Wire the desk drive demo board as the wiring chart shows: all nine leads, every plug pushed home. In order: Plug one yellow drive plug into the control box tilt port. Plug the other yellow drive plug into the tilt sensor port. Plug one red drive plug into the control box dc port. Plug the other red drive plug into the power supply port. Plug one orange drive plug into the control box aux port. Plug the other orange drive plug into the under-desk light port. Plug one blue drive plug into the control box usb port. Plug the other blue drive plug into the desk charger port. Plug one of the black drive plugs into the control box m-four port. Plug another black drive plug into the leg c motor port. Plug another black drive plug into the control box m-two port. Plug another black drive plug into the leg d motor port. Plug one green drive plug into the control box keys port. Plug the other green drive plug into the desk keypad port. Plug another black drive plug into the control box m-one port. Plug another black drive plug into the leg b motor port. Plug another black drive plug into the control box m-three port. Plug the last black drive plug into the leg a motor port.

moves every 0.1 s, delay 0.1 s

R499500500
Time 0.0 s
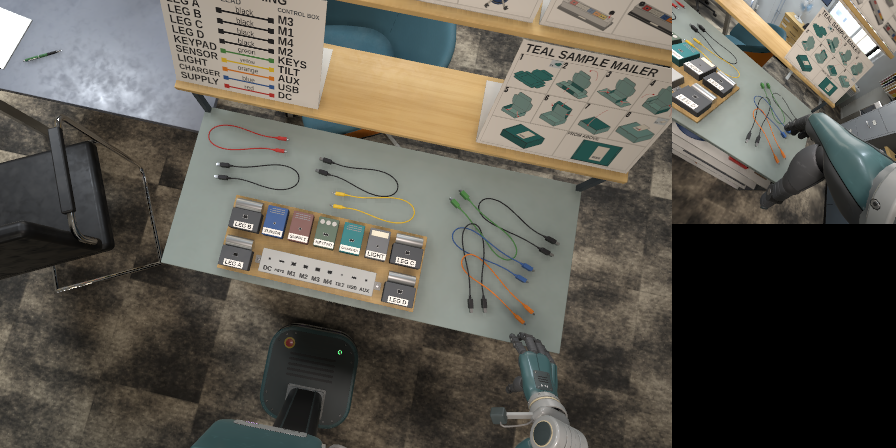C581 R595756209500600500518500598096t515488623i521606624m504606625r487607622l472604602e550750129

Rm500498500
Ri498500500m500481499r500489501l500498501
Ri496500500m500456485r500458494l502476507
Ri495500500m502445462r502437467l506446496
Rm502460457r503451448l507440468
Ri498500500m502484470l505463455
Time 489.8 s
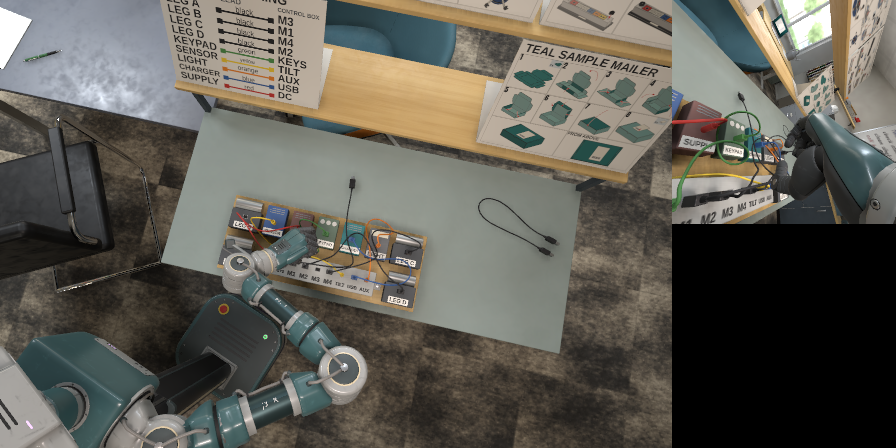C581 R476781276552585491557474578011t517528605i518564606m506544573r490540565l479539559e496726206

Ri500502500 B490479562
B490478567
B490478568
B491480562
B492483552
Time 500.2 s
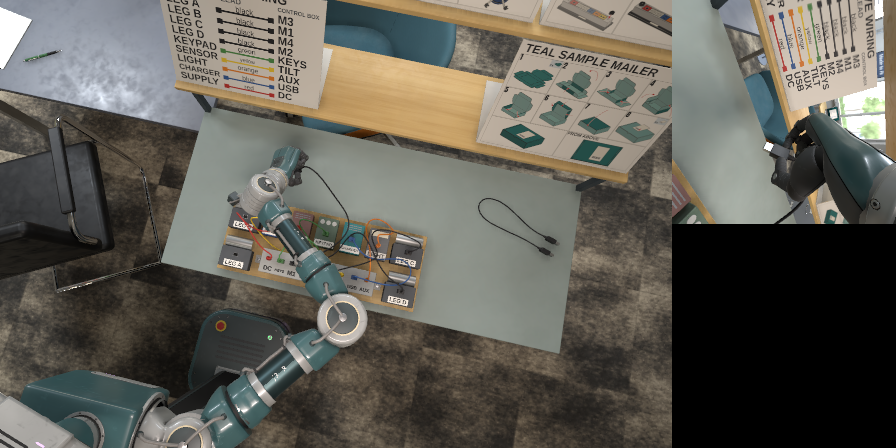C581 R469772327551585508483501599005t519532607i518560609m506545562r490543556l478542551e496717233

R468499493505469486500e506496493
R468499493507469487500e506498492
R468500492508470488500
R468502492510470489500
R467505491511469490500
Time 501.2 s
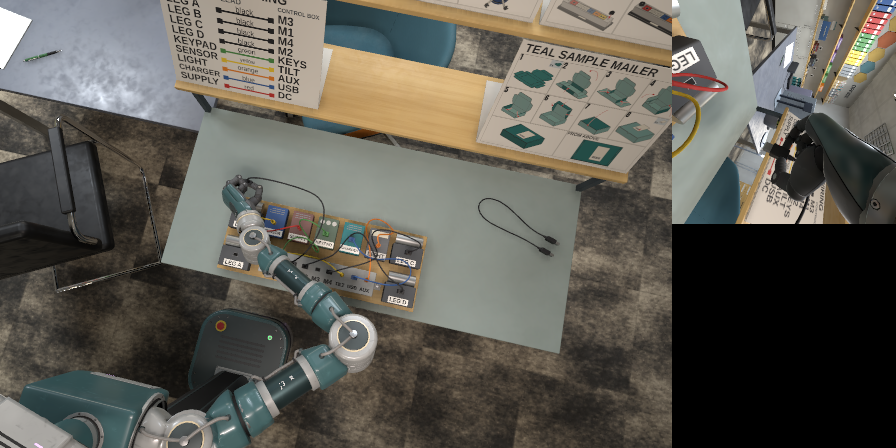C581 R434778320525547585404501528005t519532607i518560609m506545562r490543556l478542551e501725221

R483549479504491499500
R490544483
R494532486
R495520484
R495510481
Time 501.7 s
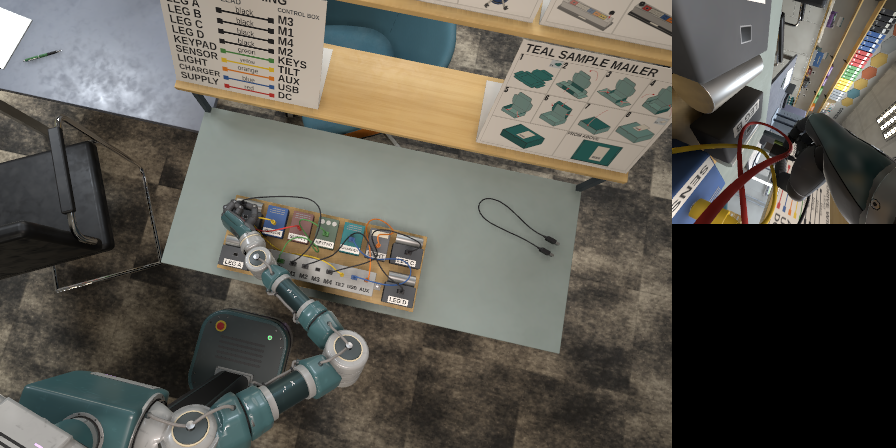C581 R427799311516542589401501517005t519532607i518560609m506545562r490543556l478542551e497746211

R495504477e504502487
R496500483e504499491
R498499495e502499498
R499499503
hold
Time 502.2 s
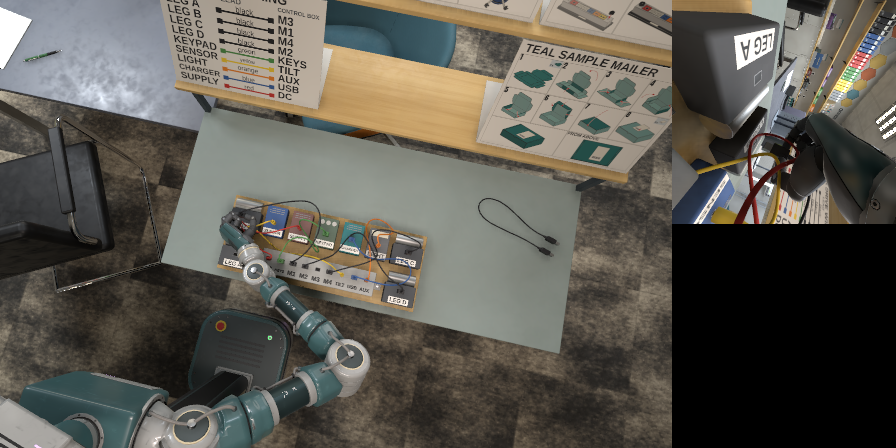C581 R426801304516542589401501517005t519532607i518560609m506545562r490543556l478542551e498748206

hold
hold
R498504499500505498500
R497508498499509496500
R496509498
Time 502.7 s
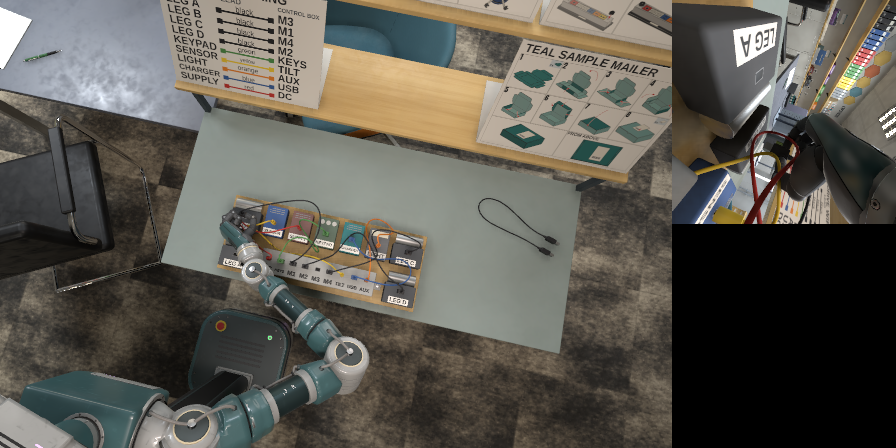C581 R426801305518542589402502519005t519532607i518560609m506545562r490543556l478542551e497749207

R498507499500503499500
R499507499
R499506499
R499504499
R499503499
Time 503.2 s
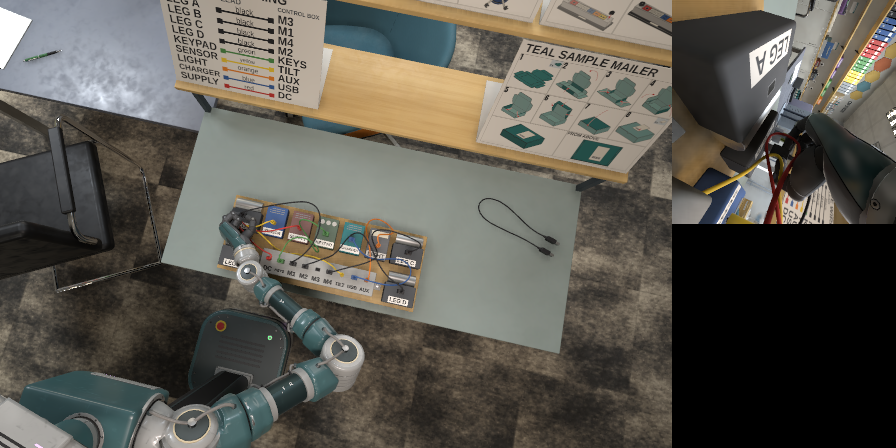C581 R426805305525542587403504525005t519532607i518560609m506545562r490543556l478542551e495752208

hold
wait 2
R500503498
hold
R500504497
R500505497
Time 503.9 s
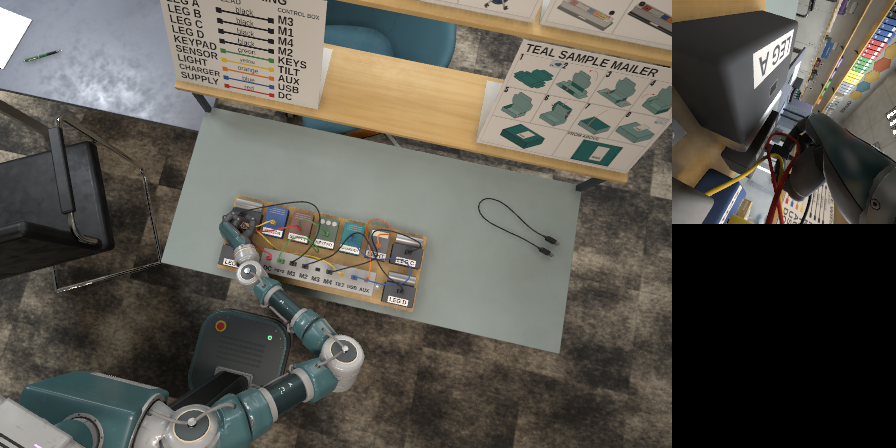C581 R426806305525542587403504525005t519532607i518560609m506545562r490543556l478542551e495752208

R501506497
R501507497
R501508497
R502509497
R502509497
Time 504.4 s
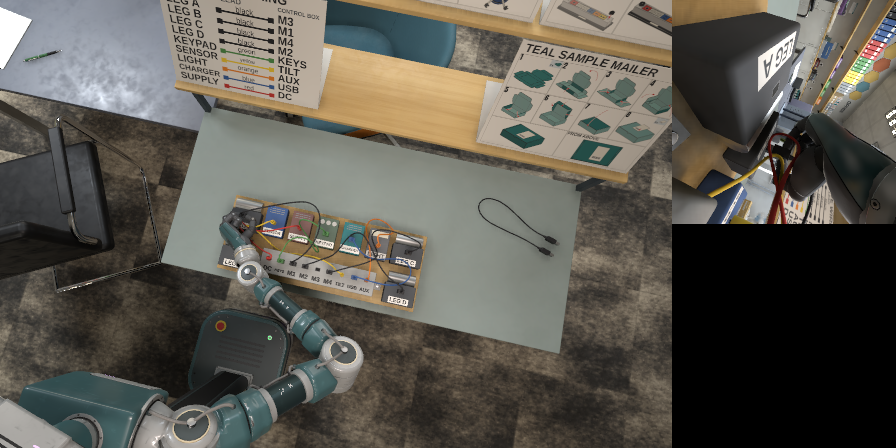C581 R426806304524541588403504525005t517532607i518560609m506545562r490543556l478542551e495753207

R502510497
R502509498
R503509497
R503510497
R503511497
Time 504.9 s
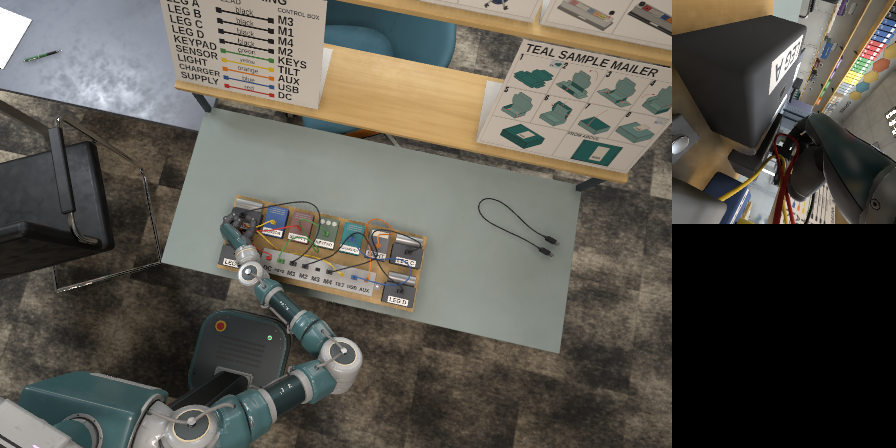C581 R426808304524542588403503525005t516533607i518560609m506545562r490543556l478542551e494754207

R503511497
R503512496
R504513496
R504514496
R504514497
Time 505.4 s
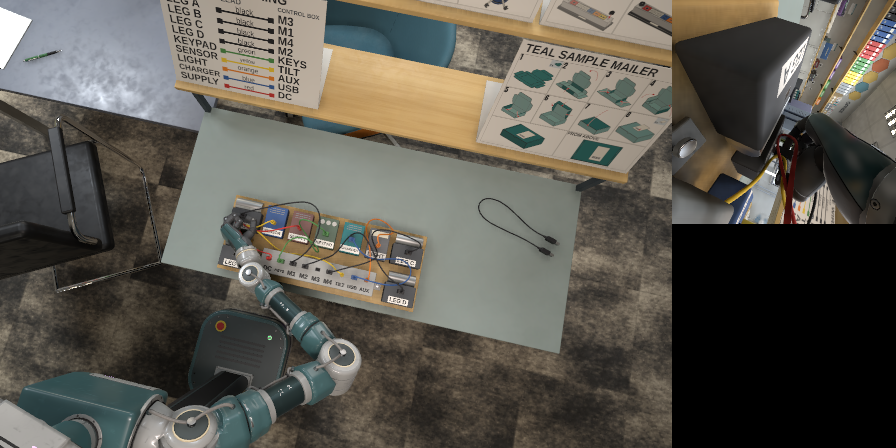C581 R426809304524541588403503525005t514533606i518561609m506545562r490543556l478542551e494755206

R504515497
R504516497
hold
hold
hold
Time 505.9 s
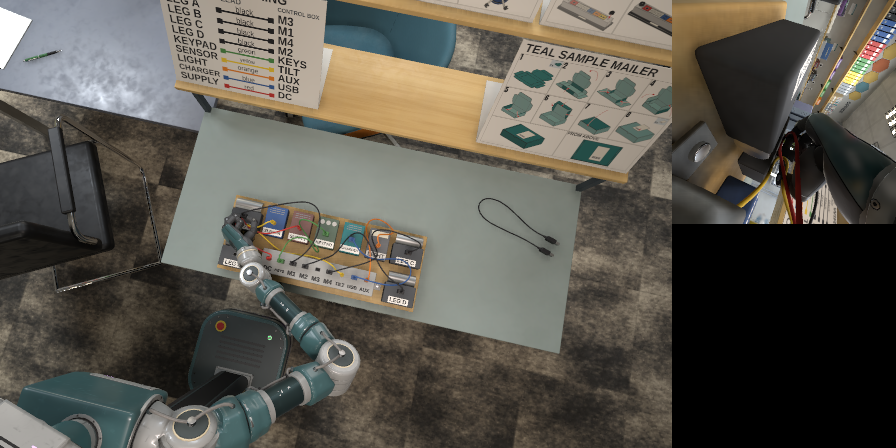C581 R426810304524542588403503525005t514533606i518561610m506545562r490543556l478542551e493756205

hold
hold
R501504498t507523486i506475482m500500501r500500501
R499499499500500500500t505512495i503485490m500499505r500500503l500500501
R498498499t504499500i501500496m500499506r500496506l501498505
R498497499t503492500i500507498m500498508r500497508l501497506
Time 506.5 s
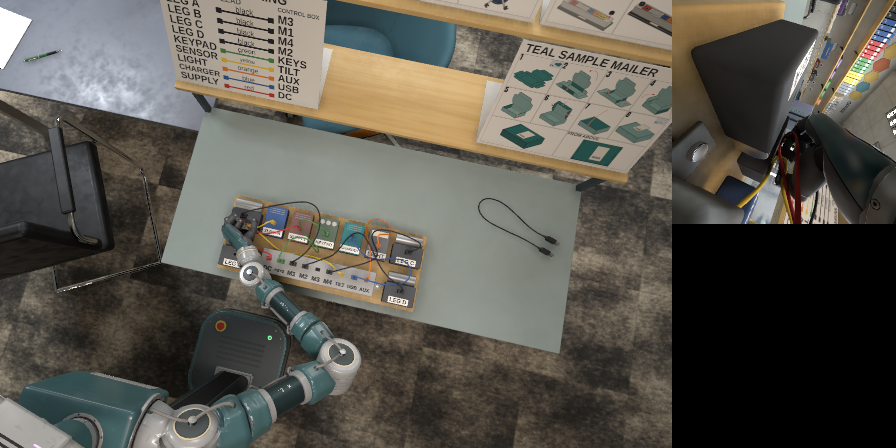C581 R426810304523542588403503525005t515533607i518561610m506544565r490543558l478541552e493755206

R498495497t502491501i499508499m500500507l501498506
R498491495t502492500i499508500m500500505r500500504
R497484495t501495500i499503500
R498477494t501498500i500499500l500500501
R497469494i500499500
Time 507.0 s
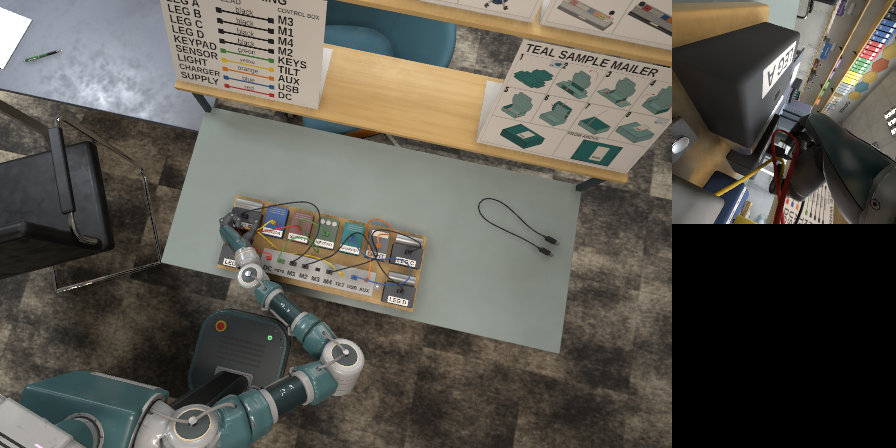C581 R426805303524542588403503525019t517522607i517570608m506543574r490540566l479539559e495753206

R498464493t500508498i501494498m500500499r500500499l500501499
R503462493t499503500i500499500m500500501r500500501l500501500e516472501
R508465492t499503499i500497499m500501500r500500499
R507478495t500498501i500502501m500500501r500500501l500500501
Rt500499500
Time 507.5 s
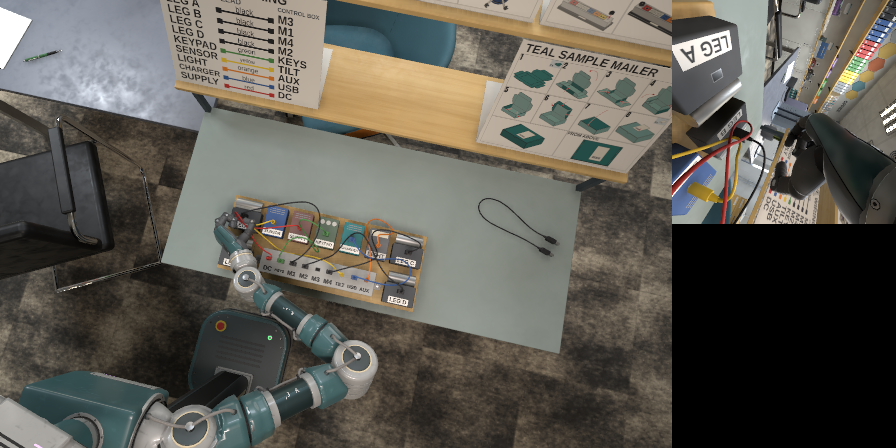C581 R428788299524542588403503525013t517527606i517566607m506544574r490540565l478540559e502741206

hold
hold
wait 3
R498500500
hold
hold
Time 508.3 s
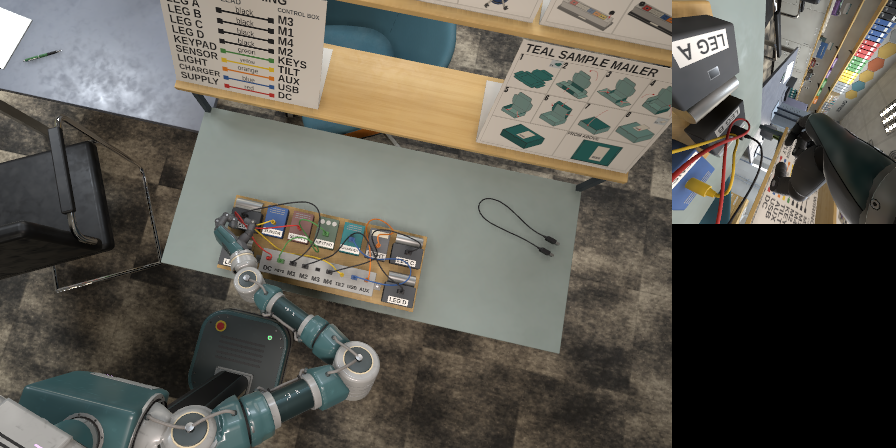C581 R428787299524542588403503525015t517526606i517568608m506543574r490540566l478539560e503740206

R499499499
hold
Rt501497504i499504506
Rt501488514i497516515
Rt500475518i498529516
Rt498469511i499530508
Rt499477503
Rt498488499i500507498
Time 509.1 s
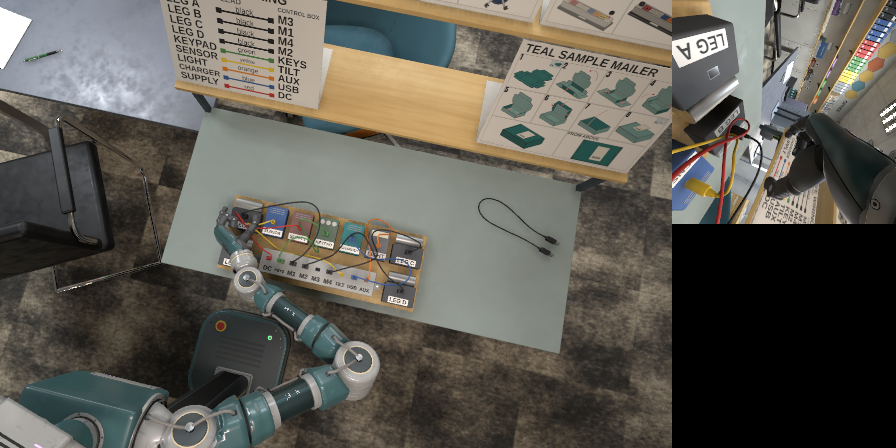C581 R428787299524542588403503525055t517501624i515598625m506543574r490540566l478539560e503740206

Rt499494499
hold
hold
hold
R501499499499500501500t500501500i501499501
R513498496493503504500t499507501i500487502
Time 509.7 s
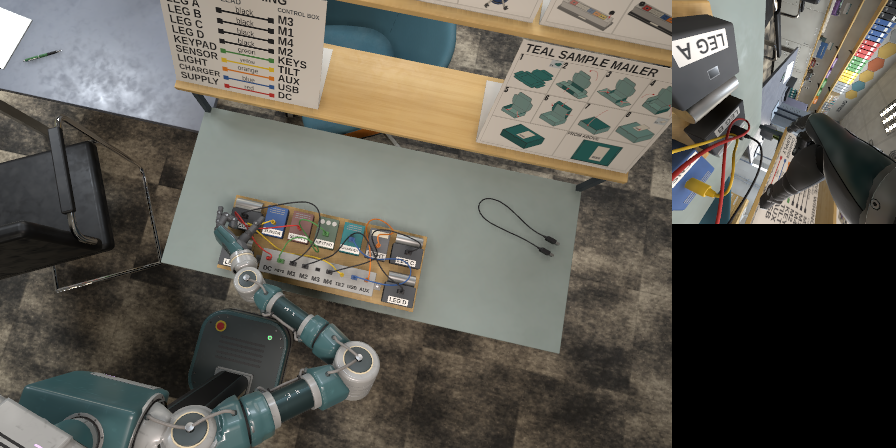C581 R428787299524542588403503525072t515487623i515605623m506543574r490540566l478539560e503740206

R527496494486507508500t499512502i500481502
R536497493482509511500t500514502
R536500492481510513500t500510501i500489500
R528508494486507510500i500488500
R517515496492504505500i500488500
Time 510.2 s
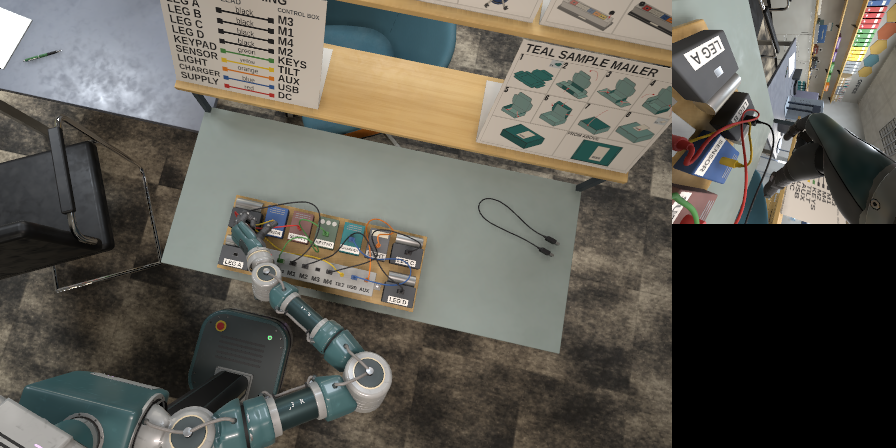C581 R442787296525564572407495536047t515502626i515586625m506543574r490540566l478539560e508728201

R507513497t500502498i500488500
R501505499t500507499i500488500
R499500499t500509500i500494500
Rt500511500i500495500
Rt500511500i500498500
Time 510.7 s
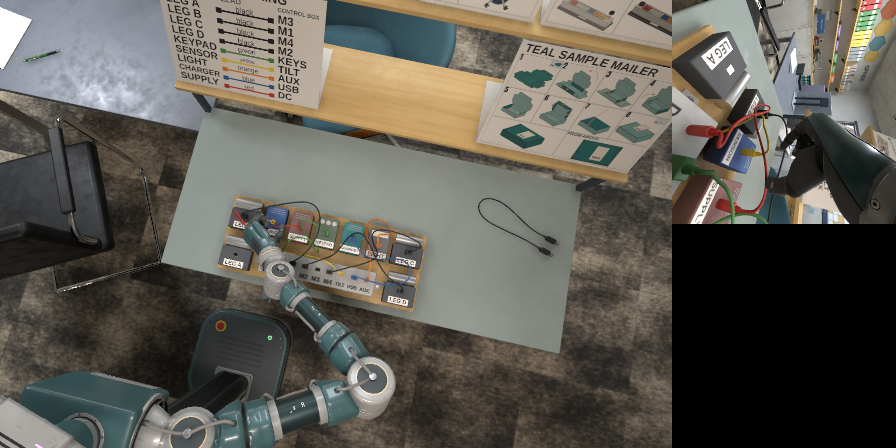C581 R446792295524570567408494540032t515508625i515568626m506543574r490540566l478539560e509727200

Rt500511500
Rt500508500i500498500
Rt500505499i501490498m500500499r500500499l501500499
R499500501t501517495i503477493m500500497r500500497l501500498
R501501508500501501500t500502500i500499500m500501500r500501500l501500500
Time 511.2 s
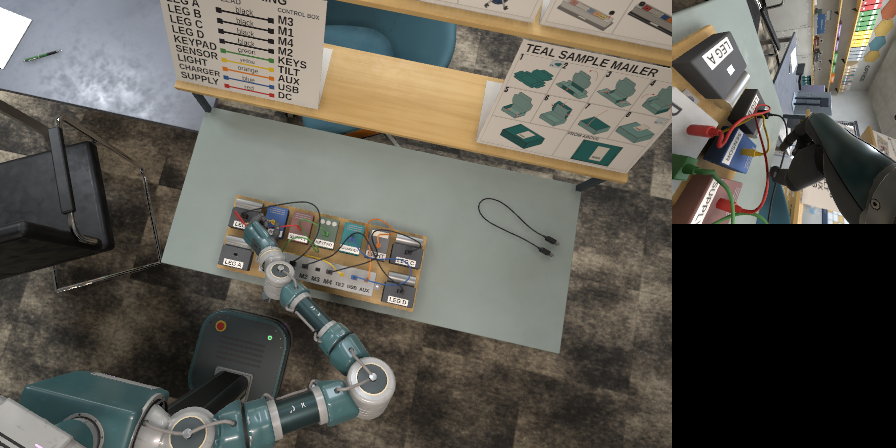C581 R446792295524570567408494540014t515524625i515563625m507543574r490540566l479539559e509727200

R502503513t500500501i499511502r500500501l500500501
R502508512i498515503m500500502
R501513506
R500519500
R498522497
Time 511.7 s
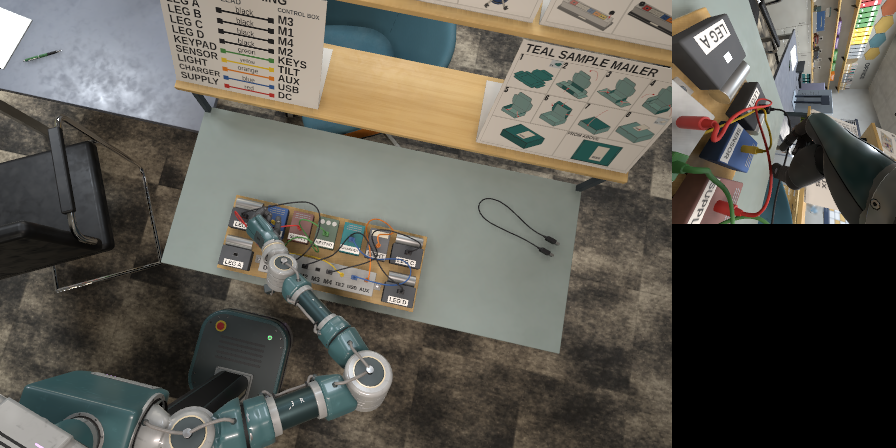C581 R448796299524571566409493541011t515528624i515565625m507544575r490540566l479539560e508729203

R497523495
R497519495
R497513496
R497507496
hold
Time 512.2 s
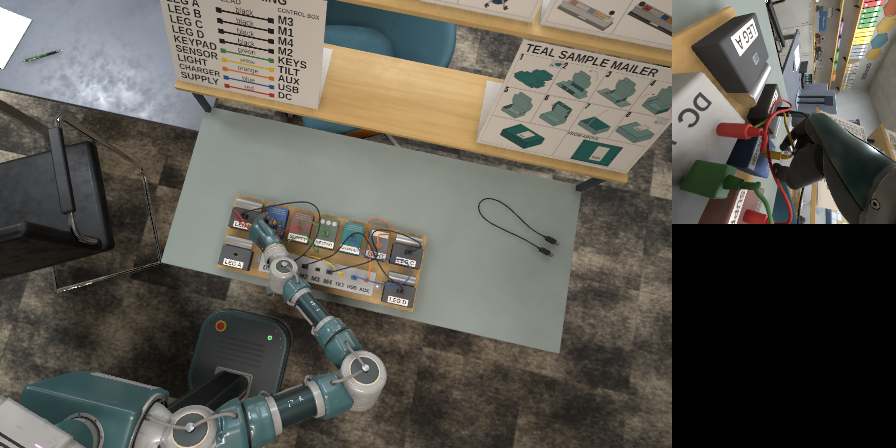C581 R447806298524571567409493540011t515528624i515565625m507544575r490540566l479539560e505737201

Rm499500500
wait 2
Rt500503500i500498500
Rt500505500i500496500
hold
Rt500504500i500496500
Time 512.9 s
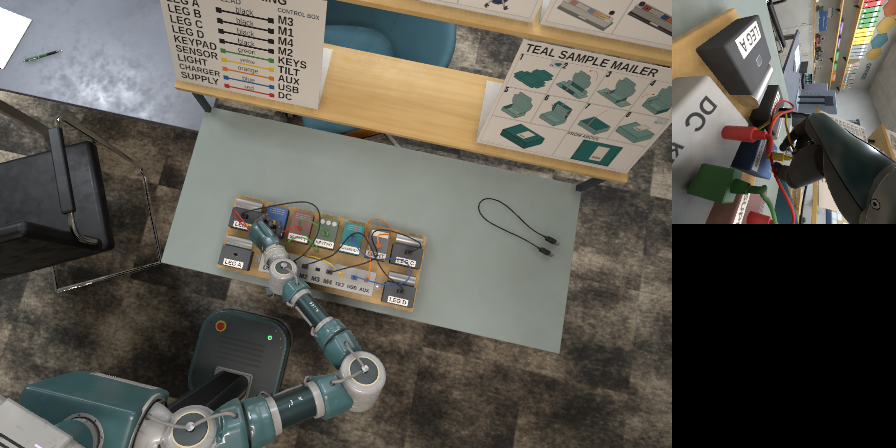C581 R447806297524571567409493541008t515530624i516564625m506543574r490540566l479539560e505737201

Rt500504500i500496500
Rt500499500i500496500
Ri500496500
Ri500495500
Ri500497500
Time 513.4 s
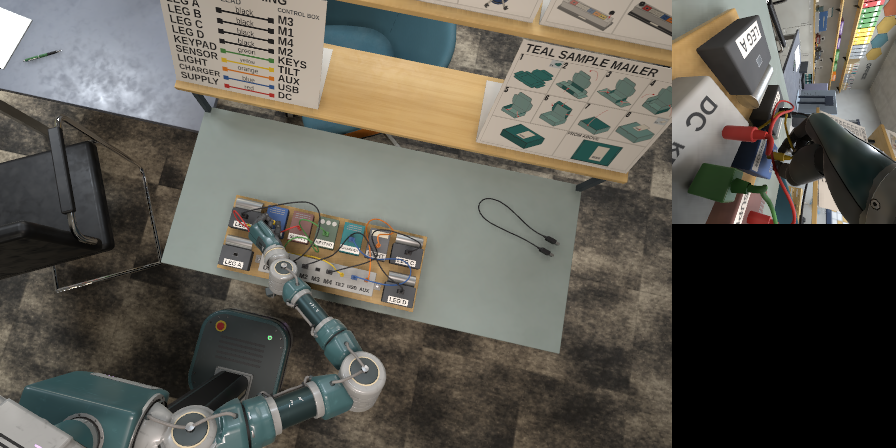C581 R447806297524571567409493541004t515532625i516558626m506543574r490540566l479539560e505737201

Rt502519494i503483493m501500499r500500498l500500499
Rt505535485i507468482m501500497r500500497l500500497
Rt506544475i509460472m500500497r500500497
Ri509461473m500500497r500500497l501501497
R499500498m500500497r500500497
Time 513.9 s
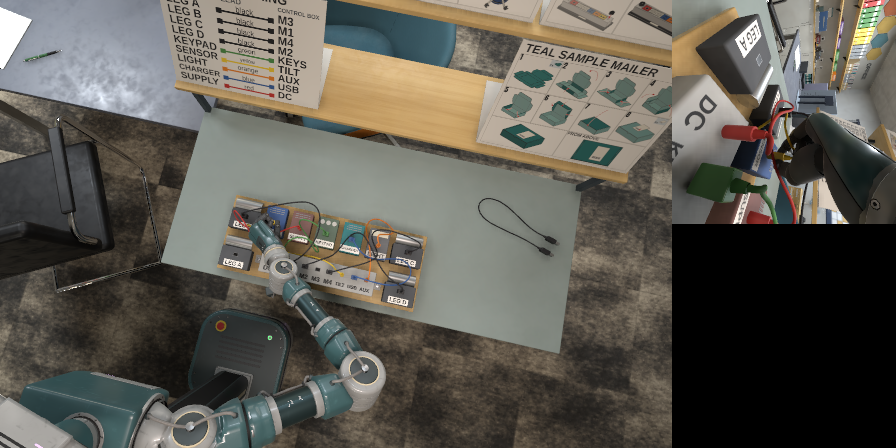C581 R447806298524571567409493541000t515535624i516554625m506544571r490540563l479539557e505737201

R500500497m500500497r500500497l501501498
R501502497501500500500t507542476i509460473m500500497r500500497l500500498
R501504497501500501500
R502506496501500502500m500500497r500501497l500500498
R503508496
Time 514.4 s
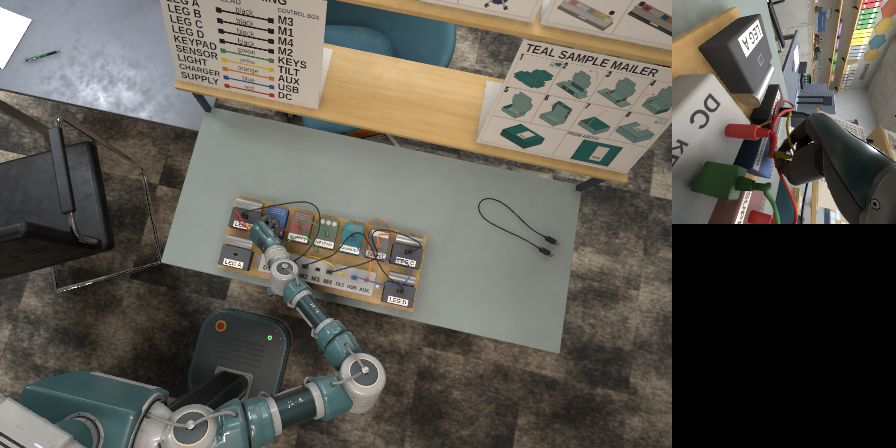C581 R447807297523570568409492540000t514538623i516556625m506544567r490540559l479540554e505738200

R503510496500500502500
R500510495t509533480i510458472m500501498r499501499l500501499
hold
hold
Rt510527483i509459473r500501499l500501499
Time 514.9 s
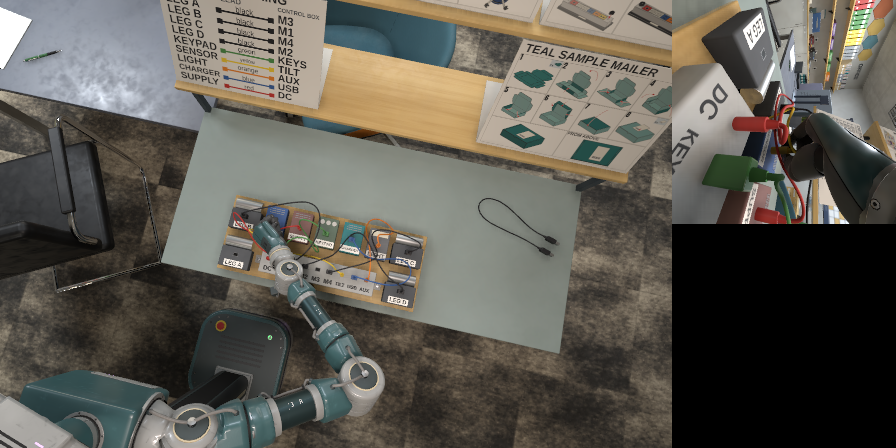C581 R449808298521569569409488540000t510549619i516555625m506546562r490541557l478541552e505740198

R499506493t509522487i508463478m500499502r500501500l501500500
R499505494t507505498i503482492m500499504r500499504l501498503
R498503495497500498500t506485504i500504499m500496508r500497506l501497505
R498503495496500496500t506479505i499511500m500498511r500499507l500499504
R499502495497500496500t506478504i499511500m500500511r500500505l500499502
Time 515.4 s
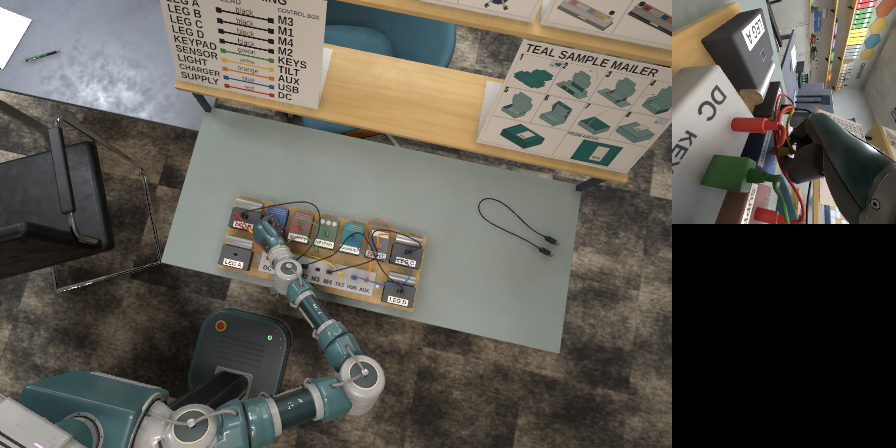C581 R449808298522570568409489540000t511545620i516557625m507544564r490540560l479540554e505739198

Rt503484502i500508500m499501508l500500502
R499500499t501489501i499504500m499501505r500500502
R498498500i499500500m499501504l500500502
R495489499t500498500i500498500m500501503e504489504
R493479497t499501500i500497500l500500502e505483505
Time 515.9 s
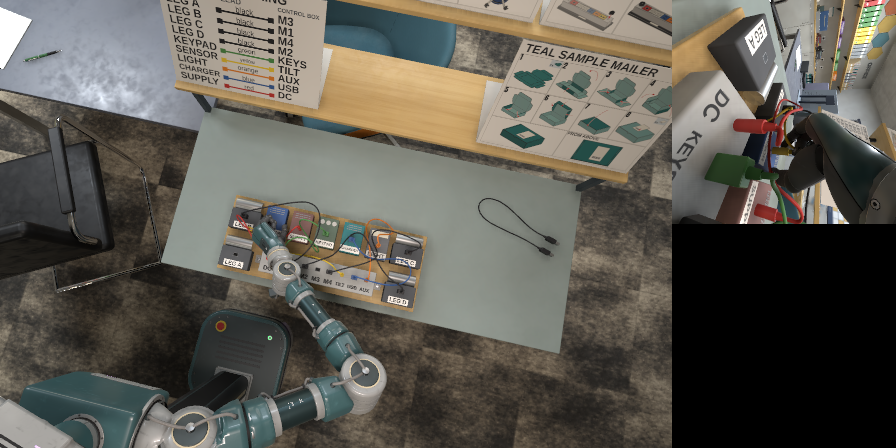C581 R449807297524571566409493541021t517520625i515569625m506543575r490540566l478539558e506737200

R493469497t499503500e507479502
R496462497t499504500m500500499l501500501
R497460495t499505500m500500498
R496462493
R496476494m500500498
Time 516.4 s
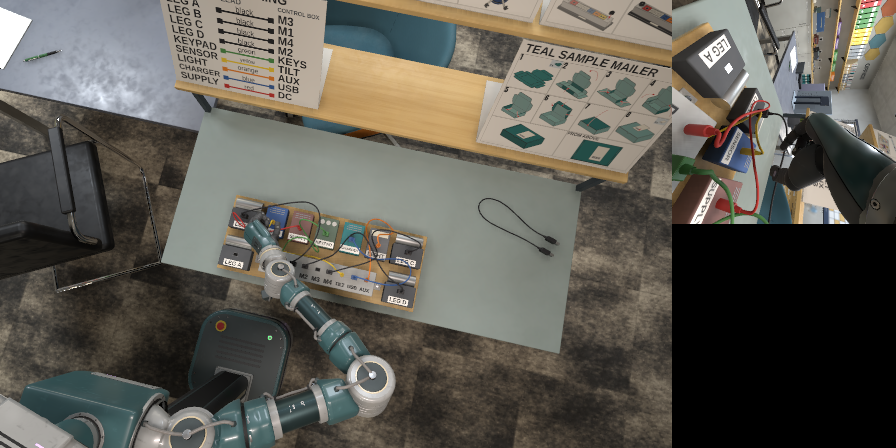C581 R447792295524571566409493541016t516524625i515567625m506544576r490540566l479539560e509726201

hold
hold
hold
Rt500501500
Rt500497501i500506502
Rt499485502i499519503
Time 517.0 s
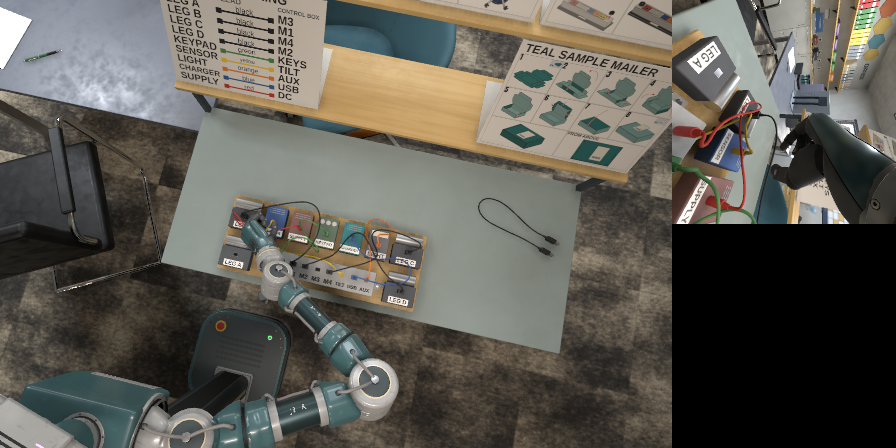C581 R446786294524571566409493541014t515526625i515566625m506544574r490540566l479539560e510723200

Rt500471500i500531500
Rt500467497i500531496
Rt500476497i501520496
hold
hold
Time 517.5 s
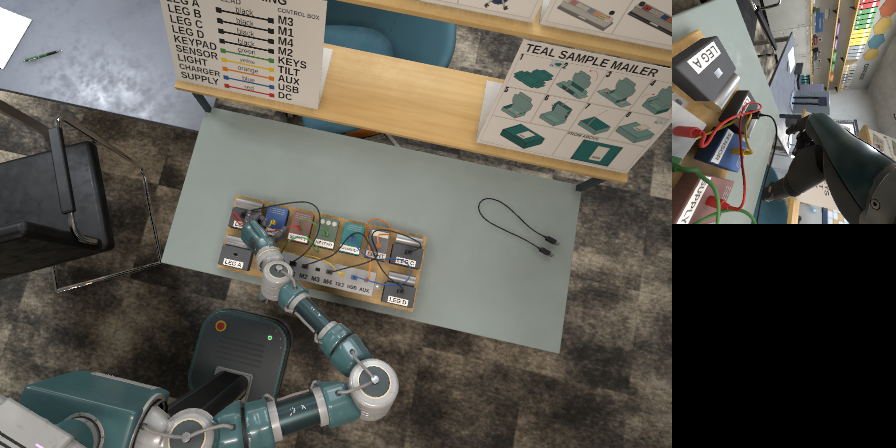C581 R446786294524571566409493541066t515492624i515603624m506544574r490540566l479539560e510723200

hold
hold
hold
R499500501502503497500t500504501i500499500
R499500502504506495500t500512502i499494502
R499501503506507494500t501515501i500489502
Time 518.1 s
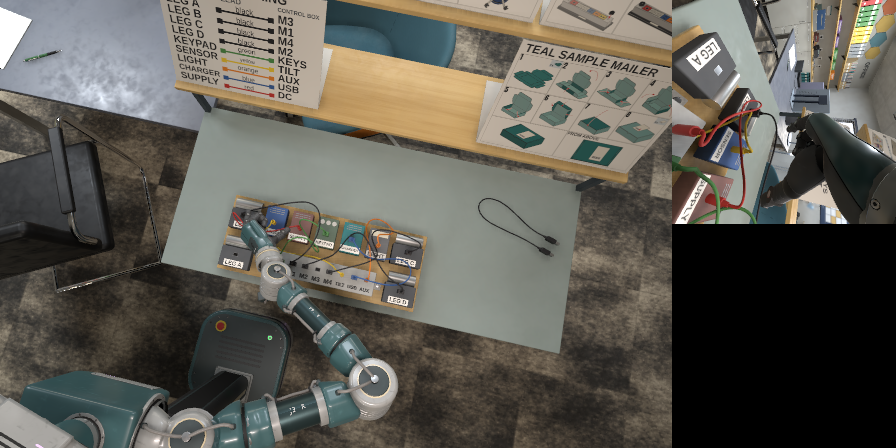C581 R446786294526570566409494542071t515489623i515605624m506544574r490540566l479539560e510723200

R500500503506507494500t500514496i500485499
R500500503506508495500t500511490i500488496
R499500503506508495500t501512484i500491490
R499501502506507494500t501509487i501490484
R499501503506507494500t501511492i501489487
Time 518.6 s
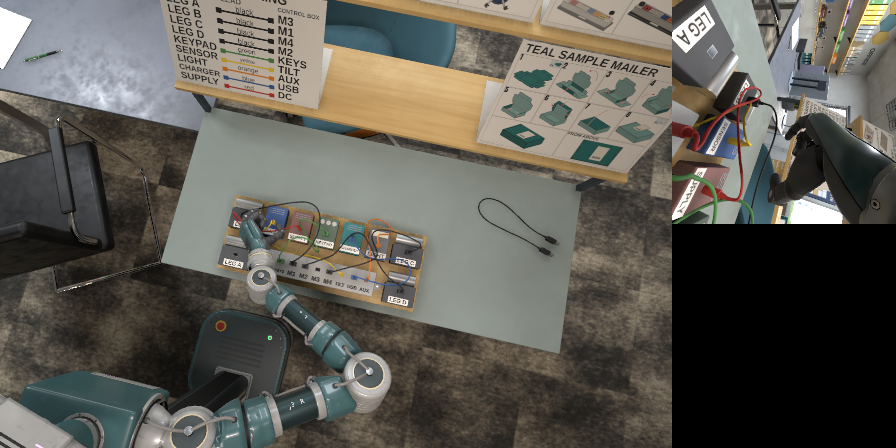C581 R447787297543559568416498554035t516514612i515584618m506544574r490540566l479539560e508731202

R500501503506508494500t501510497i501490493
R500501503506508494500t500506499i501490499
R500501503506507494500t501505499i501495499
R500501503506507494500t501505500i501495500
R499501503506508494500t500498499i501497499l500500499
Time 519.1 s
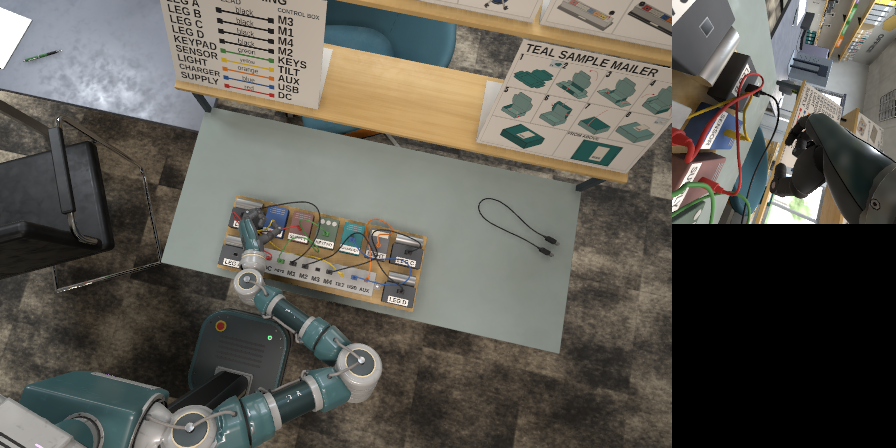C581 R449787299558547567424500565017t517525606i517569608m506544574r490540566l479539560e504739205

R499501503506508494500t500506497i502489496m500500498r500500498l500500498
R499501503506507494500t499500500i500498500m500499500r500500501l500499500
R500502503506507494500t500502501m500500501r500500501l500500501e491510509
R500504502t500503500i500497500m500500501r500501500l501500500
R499506501t501500500i499502500r500501500l500501500
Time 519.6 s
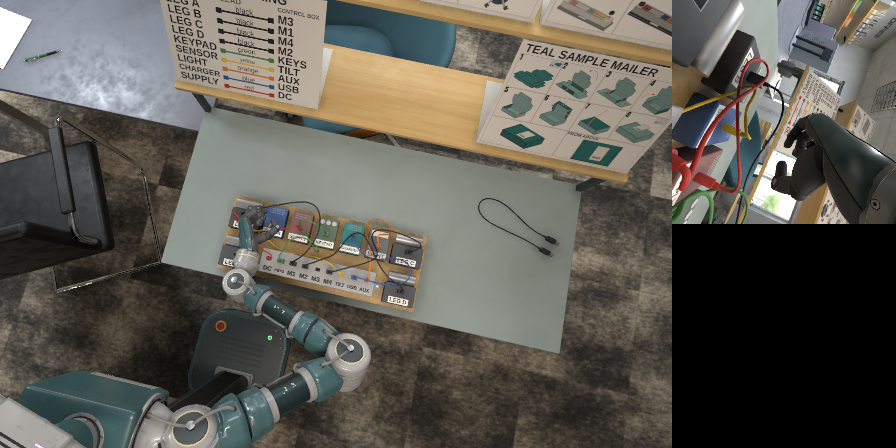C581 R450787300569534563432500574011t517528606i518564607m506543574r490540566l479539559e498746209

R499509499
R499509498t500498501i499503501
R499508499i500501501r500499500
R498508499
hold
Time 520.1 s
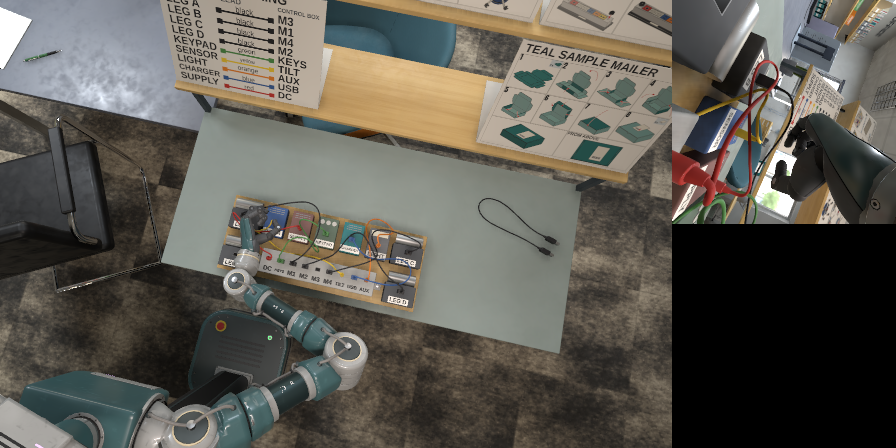C581 R450791301571533563433500575012t517528606i517566608m506543574r490541566l478540559e497748210

hold
hold
hold
R499508499501501499500
R499517499
R498524499
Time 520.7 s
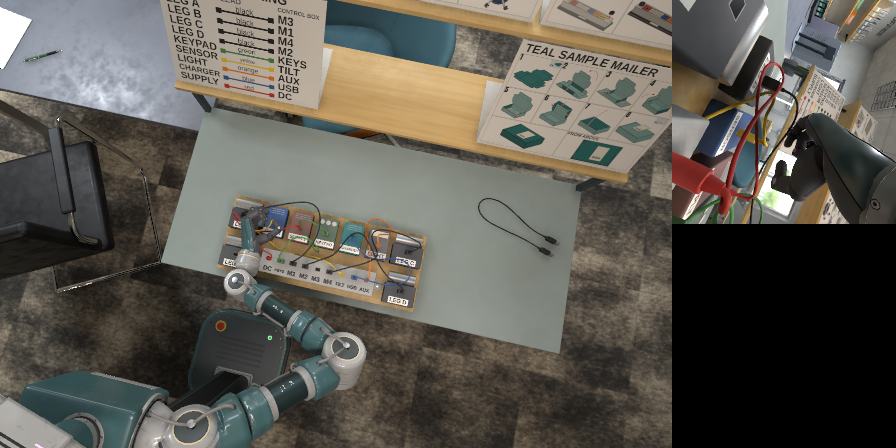C581 R450795300571532562434500575012t517528607i518566608m506543574r490540566l478540559e496749210

R498524499
R498523498
R497520497e494506501
R496513498
R497507499
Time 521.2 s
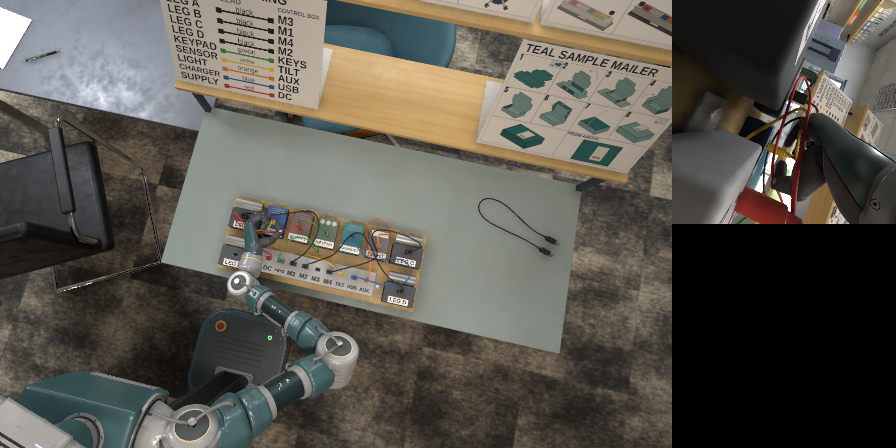C581 R449806300571532562434500575012t517528607i518566608m506543574r490540566l478540559e492754209

hold
hold
hold
R499500499t500505500i500495500
R500500498
Ri501495500
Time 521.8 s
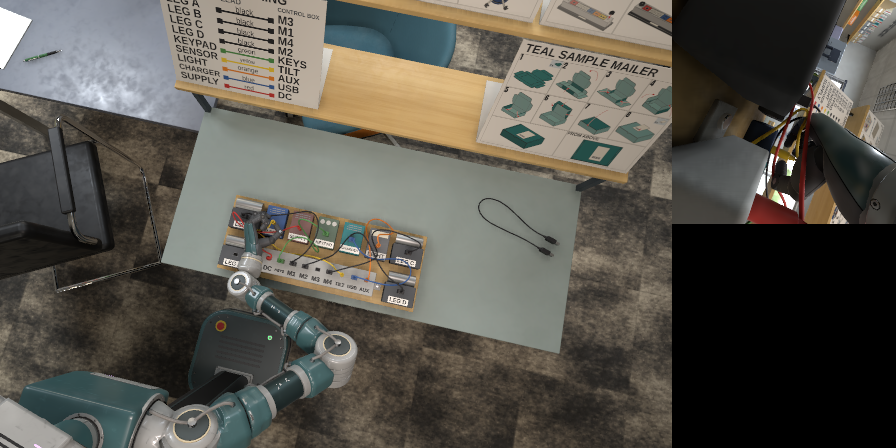C581 R449807300571532562434500575010t517529607i517565608m506544574r490540566l478540559e492755210

Rt501502500i501495500
R499502499i501495500
R500504499t500502500i500495500
R500506498i500500499
R501507497t501508495i502490494m500500499r500501499l500500499
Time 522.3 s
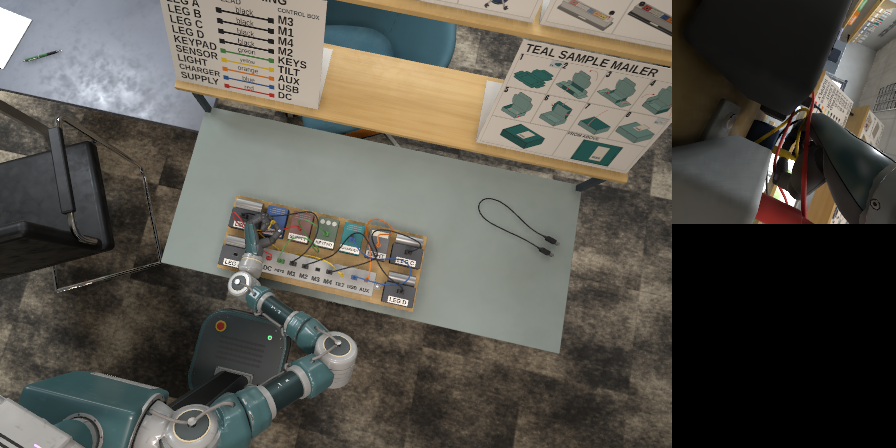C581 R449808300571532562434500575003t517533607i518558609m506544574r490540566l478540559e492755209

R501508497t503518489i504482488m500500497r500500497l500500497
R500508497t504523484i505476483m500500497l501500497
Rm500500497r500500497
R500507496t504522486m500500497r500500497l501501498
Rm500500497l500500498
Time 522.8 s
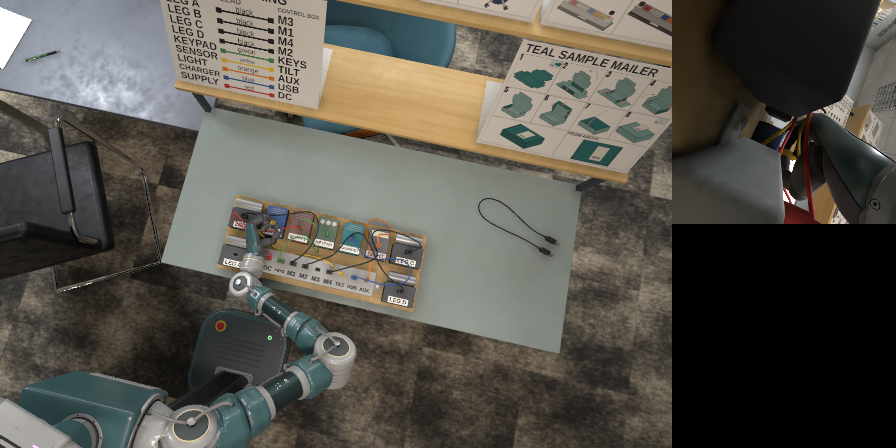C581 R450809300571532563434499575000t516536605i519557607m506544571r490540563l479540557e491756209

Ri505477484m500500497r500500497l500500498
Rm500500497l500500498
Rm500500497r500501497l500501498
R500507497
Rm500500497r500501498l500501498
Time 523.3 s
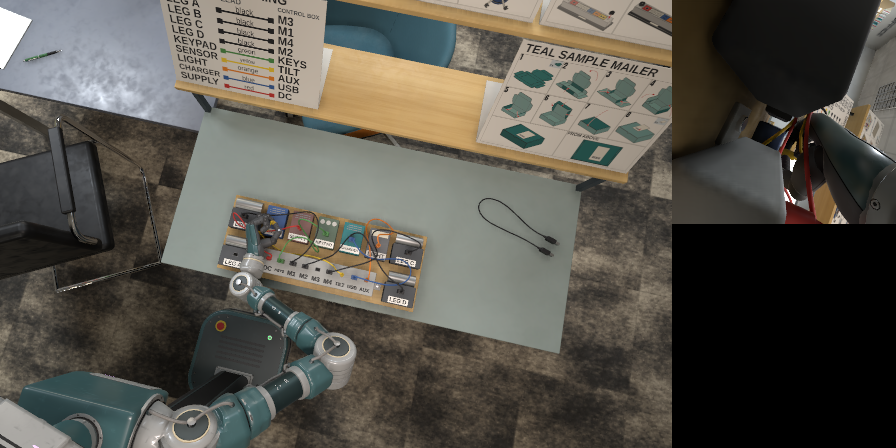C581 R450810300571532563434499575000t516537605i518557608m506545567r490540559l479540554e491756209

R501509497
R501510498
Rm500500497r499501499
hold
R500508497
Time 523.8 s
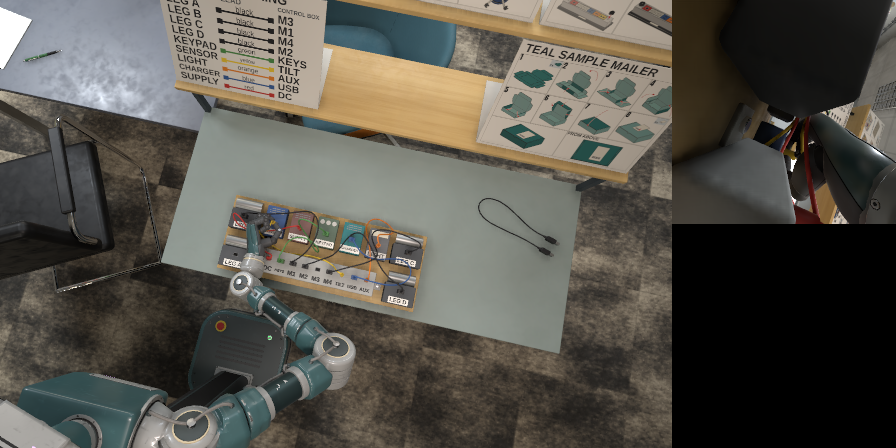C581 R450810300571532563434499575000t515537604i518557608m506545565r490541557l478541551e491756209

hold
hold
R500503498500500499500r500501499
R499499500t505516491i504481488m501499500r500501501l500500501
R499498500t503504500i501494496m501498503r500499504l501498503
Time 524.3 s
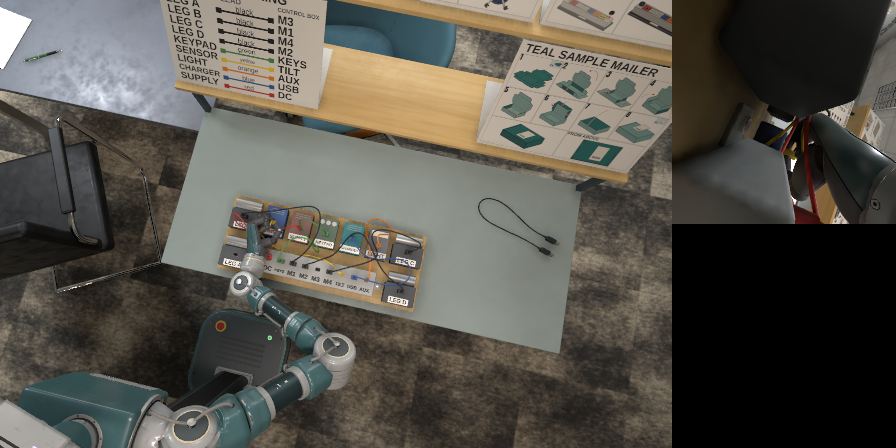C581 R450810300571533563434499575000t515537604i518557608m506545564r490542556l478541551e491756209

R499498500501500499500t502494503i499507500m500498508r500498508l501497505
R500497500t501491504i499510500m500499508r500499505l501498506
R499496499t501491503i499510500m500500506r500500502
R498492498t500493500i499507500m500500504r500500502l500501503
R496486497m500500504l500500502
